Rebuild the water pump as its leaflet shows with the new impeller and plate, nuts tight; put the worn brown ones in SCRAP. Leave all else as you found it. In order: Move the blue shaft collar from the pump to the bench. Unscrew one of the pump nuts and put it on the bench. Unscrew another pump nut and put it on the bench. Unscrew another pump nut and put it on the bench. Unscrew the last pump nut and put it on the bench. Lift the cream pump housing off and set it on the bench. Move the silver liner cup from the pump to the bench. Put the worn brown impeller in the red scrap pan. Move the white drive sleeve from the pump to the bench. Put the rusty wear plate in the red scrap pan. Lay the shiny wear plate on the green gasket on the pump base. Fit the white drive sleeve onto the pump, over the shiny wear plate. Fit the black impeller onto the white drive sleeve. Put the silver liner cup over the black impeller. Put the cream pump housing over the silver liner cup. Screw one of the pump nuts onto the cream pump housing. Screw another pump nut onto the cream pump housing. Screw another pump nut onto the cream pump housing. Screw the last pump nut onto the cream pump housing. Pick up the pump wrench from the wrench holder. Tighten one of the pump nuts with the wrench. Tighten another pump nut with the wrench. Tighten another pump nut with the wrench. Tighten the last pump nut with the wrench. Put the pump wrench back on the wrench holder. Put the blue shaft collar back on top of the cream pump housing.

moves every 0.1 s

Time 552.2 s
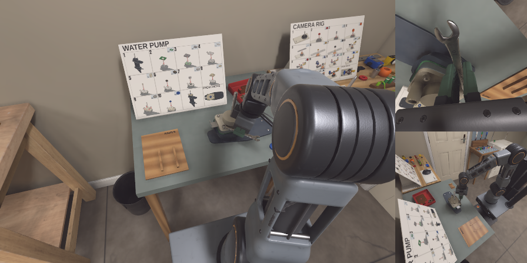C548 R538625359487599506454500411010e535536282 E486549

R497500494500513500500
R493500489500527500500
R490499487500533500500
R489499489500533500500
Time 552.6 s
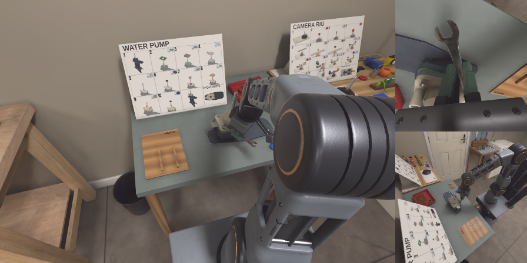C548 R535625356490599510430500429010e534536277 E486549

R487499490500532500500
R486499492500533501500
R485499493500533501500
R484499495500533501500
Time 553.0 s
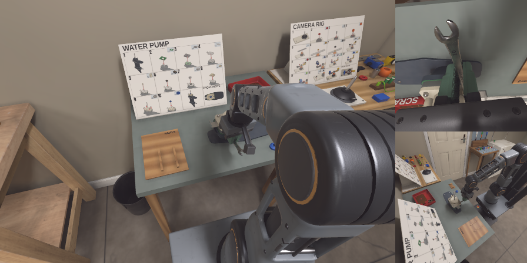C548 R530625352497599513405501468010e534535272 E486549

R483499497500533501500
R482499499500534501500
R482499501500534502500
R483499503500534502500
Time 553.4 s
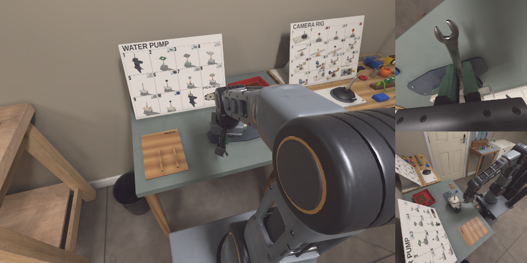C548 R523625351503599513401501515010e533535272 E486549

R483499505500534501500
R483499507500535501500
R484500509501535501500
R485500511501535501500
